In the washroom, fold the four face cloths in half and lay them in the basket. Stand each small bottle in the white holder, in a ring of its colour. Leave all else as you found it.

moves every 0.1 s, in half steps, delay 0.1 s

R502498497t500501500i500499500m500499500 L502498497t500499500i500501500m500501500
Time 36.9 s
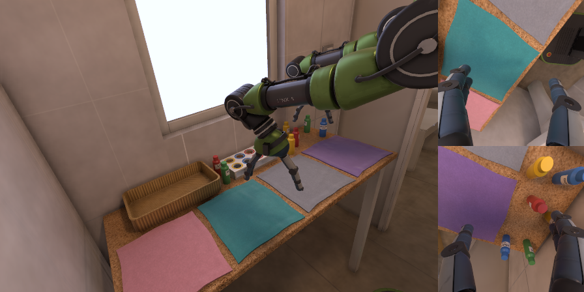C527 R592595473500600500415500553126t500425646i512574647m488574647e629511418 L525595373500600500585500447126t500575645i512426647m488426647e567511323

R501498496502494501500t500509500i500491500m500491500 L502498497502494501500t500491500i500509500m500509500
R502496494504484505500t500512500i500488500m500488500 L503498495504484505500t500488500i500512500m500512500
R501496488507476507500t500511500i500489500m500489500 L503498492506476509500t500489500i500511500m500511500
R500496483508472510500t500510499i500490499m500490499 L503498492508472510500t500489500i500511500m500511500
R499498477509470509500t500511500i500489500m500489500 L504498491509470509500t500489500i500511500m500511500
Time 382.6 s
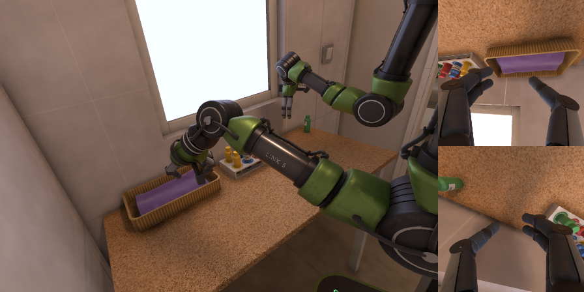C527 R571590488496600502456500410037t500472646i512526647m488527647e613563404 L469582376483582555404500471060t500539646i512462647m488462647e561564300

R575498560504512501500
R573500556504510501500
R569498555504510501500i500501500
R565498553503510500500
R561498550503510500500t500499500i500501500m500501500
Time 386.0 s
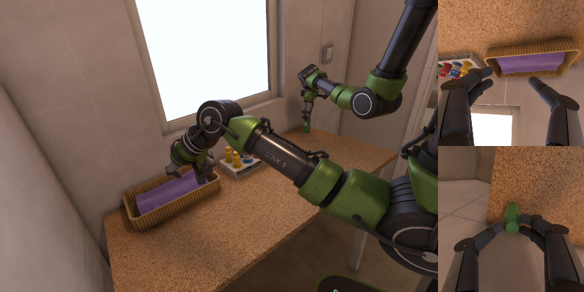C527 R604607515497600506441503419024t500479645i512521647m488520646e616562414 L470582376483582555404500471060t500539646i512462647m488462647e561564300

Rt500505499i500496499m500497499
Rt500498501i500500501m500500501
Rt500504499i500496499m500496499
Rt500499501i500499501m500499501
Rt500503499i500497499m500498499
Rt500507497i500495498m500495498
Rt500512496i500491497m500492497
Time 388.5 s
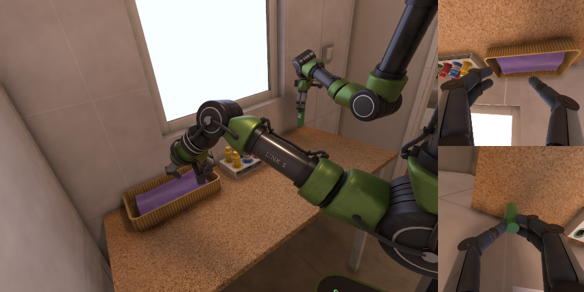C527 R590591504494600502451499413011t500486644i512515646m488514645e614562411 L470582376483582555404500471060t500539646i512462647m488462647e561564300

R435490457499488502500
R435490457500488500500
R432490458500488500500
R429492455500488500500
R429492455499486502500
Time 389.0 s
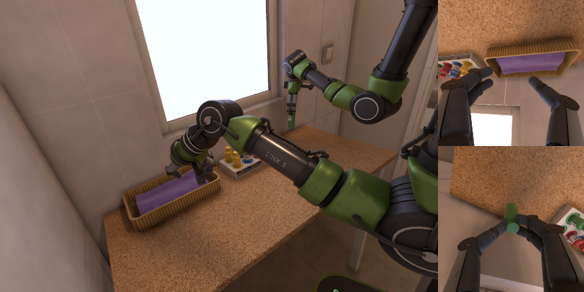C527 R575589495494600502459499409011t500486644i512515646m488514645e613563408 L470582376483582555404500471060t500539646i512462647m488462647e561564300

R429494455499488502500
R429494455499488502500
R429494455500488500500
R429494455500488500500
R430496456500488500500
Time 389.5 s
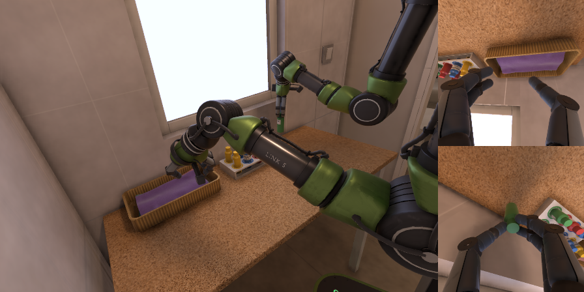C527 R560588485493600501467499405011t500486644i512515646m488514645e610562406 L469582376483582555404500471060t500539646i512462647m488462647e561564300

R434498459499488502500
R435498460499490502500
R435500460499492502500
R435500460
R439504462500496500500
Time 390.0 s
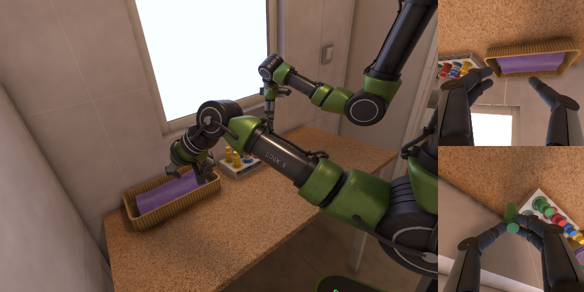C527 R545588477493600500475498403011t500486644i512515646m488514645e606562406 L469582376483582555404500471060t500539646i512462647m488462647e561564300

R444506466500496500500
R450510470
R459514474499496502500
R469524481
R478532487
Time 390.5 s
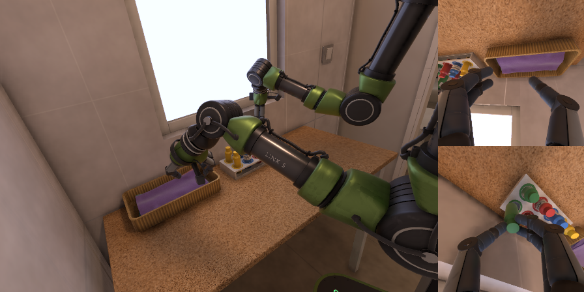C527 R533591470493600500477498403011t500486644i512515646m488514645e601561406 L469582376483582555404500471060t500539646i512462647m488462647e561564300

R487526491
hold
hold
hold
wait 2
R503500500501500498500
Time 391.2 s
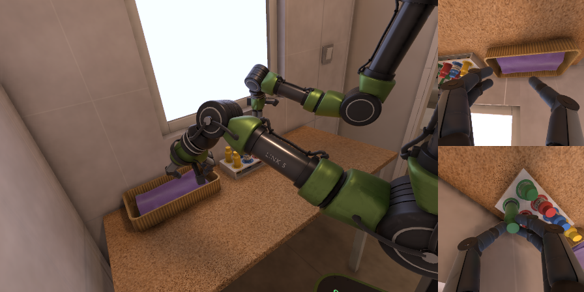C527 R531595468493600500478498403011t500486644i512515646m488514645e601561406 L469582376483582555404500471060t500539646i512462647m488462647e561564300

R503502500
R503504500
R501506498
R501506498
R501508498
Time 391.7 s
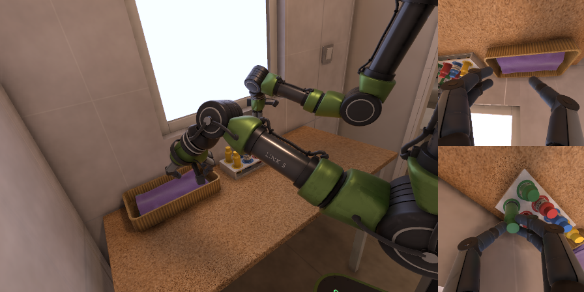C527 R531596469494600500478499403011t500486644i512515646m488514645e601561406 L469582376483582555404500471060t500539646i512462647m488462647e561564300

R503508500
R503510500
R503512500
R501512498
R501512498
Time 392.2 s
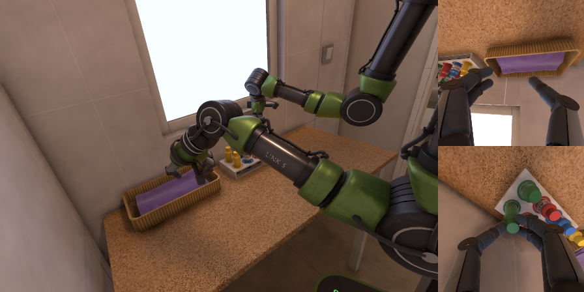C527 R531598469494600500478499403011t500486644i512515646m488514645e601561406 L469582376483582555404500471060t500539646i512462647m488462647e561564300

R501512498
R501512498
R501512498
R501510498
R501512498
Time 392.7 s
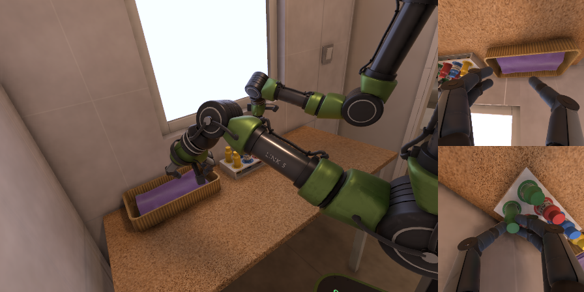C527 R531601469494600500478499403011t500486644i512515646m488514645e602561405 L469582376483582555404500471060t500539646i512462647m488462647e561564300

R501512498
R503512500
R503510500
R503510500
R501512498
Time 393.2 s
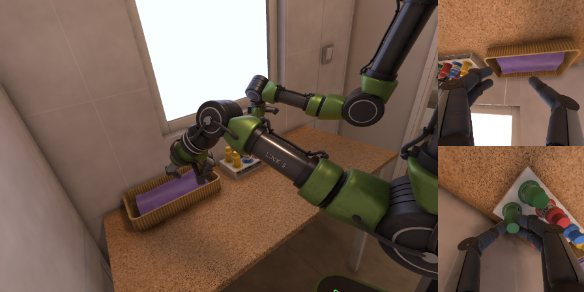C527 R531604469494600500478499403011t500486644i512515646m488514645e602561405 L469582376483582555404500471060t500539646i512462647m488462647e561564300

R501498498
hold
hold
hold
hold
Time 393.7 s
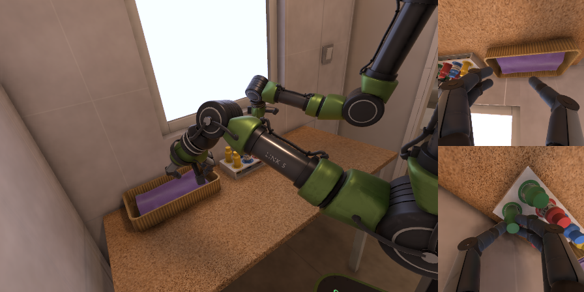C527 R531604469494600500478499403011t500486644i512515646m488514645e602561405 L469582376483582555404500471060t500539646i512462647m488462647e561564300

hold
Rt500506498i500493497m500494498
Rt500502499i500497499m500498499
Rt500499500i500501500m500501500
Rt500498500i500502500m500502500
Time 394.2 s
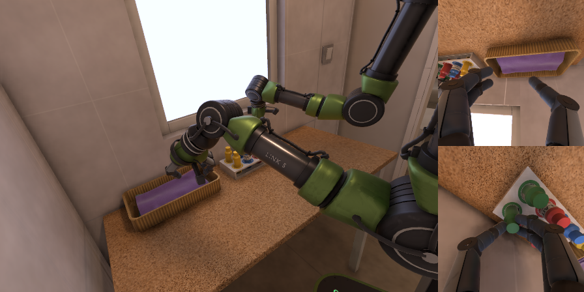C527 R531604469494600500478499403012t500485644i512515646m488515645e602561405 L469582376483582555404500471060t500539646i512462647m488462647e561564300

Rt500500499i500501500m500501500
Rt500499500i500501500m500501500
Rt500497500i500504500m500504500
Rt500496500
Rt500497500
Rt500497501i500502500
Rt500496502i500503501m500503501
R501496498t500496502m500503501
R501492498t500496501m500503501
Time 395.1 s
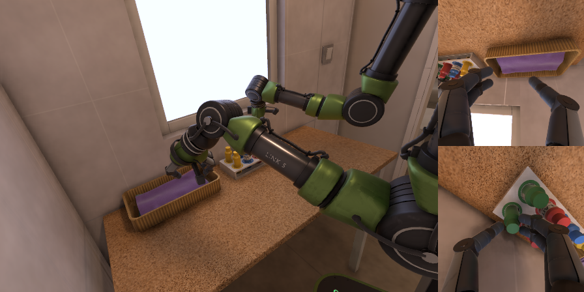C527 R531604469494600500478499403025t500478645i512521646m488521646e602561405 L469582376483582555404500471060t500539646i512462647m488462647e561564300

R501486498
R503480500i500501500
R503474500
R503468500i500501500m500501500
R503462500
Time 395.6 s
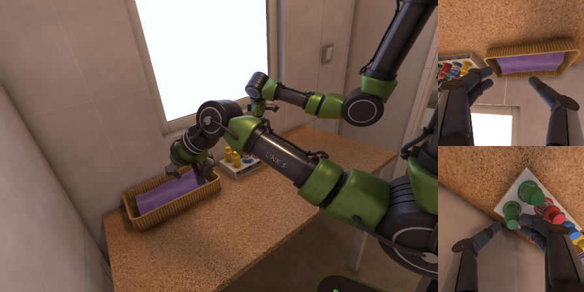C527 R531601469494600500478499403030t500475646i512523647m488523647e602561405 L469582376483582555404500471060t500539646i512462647m488462647e561564300

R507458500t500498500i500502500m500503500
R513456499m500502500
R518458498t500497500i500503500m500503500
R526460498500500497500t500496500i500504500m500504500
R536464498t500497500i500503500m500503500
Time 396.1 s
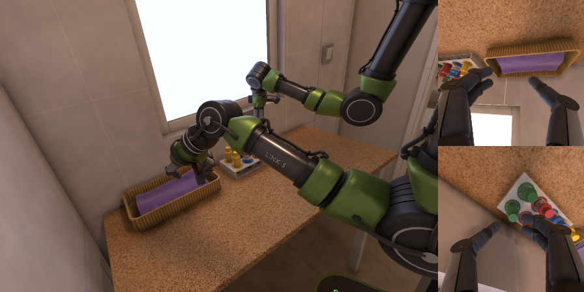C527 R533592469494600500478499403036t500473646i512526647m488526647e601561406 L469582376483582555404500471060t500539646i512462647m488462647e561564300

R546466498499500494500t500495500i500505500m500505500
R555468494t500498500i500503500m500503500
R563470493499500494500t500494500i500506500m500506500
R572474492499500494500t500497500i500503500m500503500
R573478493502500494500t500494500i500506500m500506500
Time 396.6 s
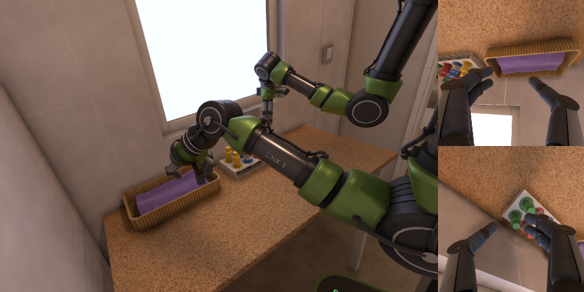C527 R544585468497600499478499403047t500467646i512532647m488532647e605562404 L469582376483582555404500471060t500539646i512462647m488462647e561564300

R573482493502502494500t500498500i500503500m500503500
R572486494t500494500i500507500m500506500
R572490494500500497500t500497500i500503500m500503500
R571490496t500493500i500507500m500507500
R568492496t500497500i500503500m500503500
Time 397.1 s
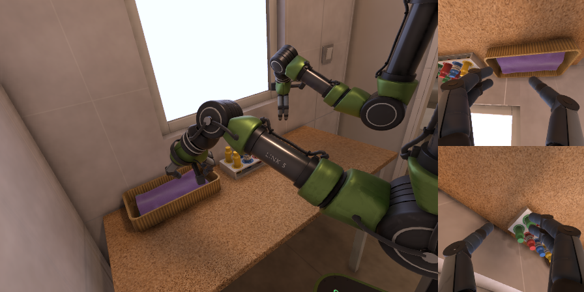C527 R560582467500600500477500403059t500461646i512538647m488538647e613564399 L469582376483582555404500471060t500539646i512462647m488462647e561564300

R568492496t500493500i500507500m500507500
R567494498t500497500i500503500m500503500
R566494497t500493500i500507500m500507500
R563496497t500497500i500503500m500503500
R560496498t500494500i500506500m500506500
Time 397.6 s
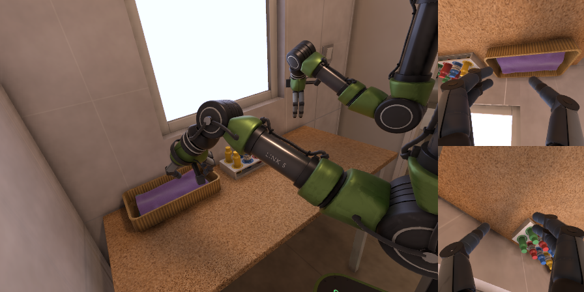C527 R574580467500600500477500403074t500454646i512545647m488545647e621564393 L469582376483582555404500471060t500539646i512462647m488462647e561564300

R556496500
R552498499t500494500i500506500m500507500
R546498500m500505500
R533498498
hold
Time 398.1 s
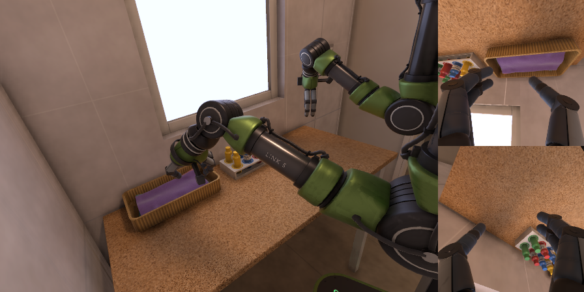C527 R586580467500600500477500403088t500447646i512552647m488553647e625564387 L469582376483582555404500471060t500539646i512462647m488462647e561564300

R506498499
hold
hold
hold
hold
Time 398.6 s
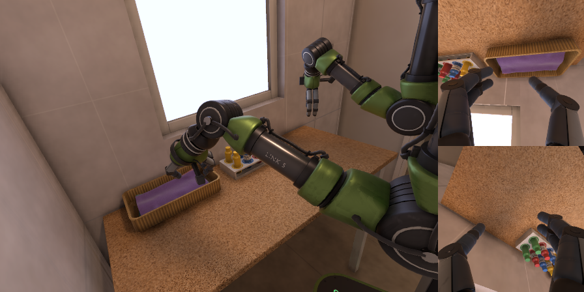C527 R587580467500600500477500403089t500446646i512552647m488553647e625564386 L469582376483582555404500471060t500539646i512462647m488462647e561564300

hold
hold
hold
hold
hold
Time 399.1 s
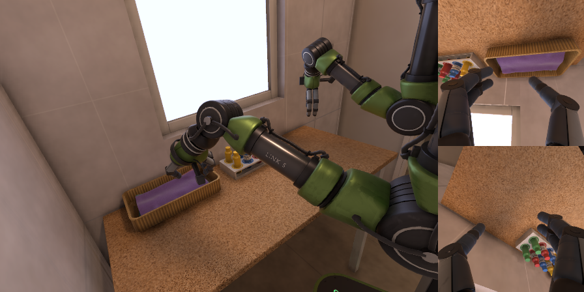C527 R587580467500600500477500403089t500446646i512552647m488553647e625564386 L469582376483582555404500471060t500539646i512462647m488462647e561564300

done
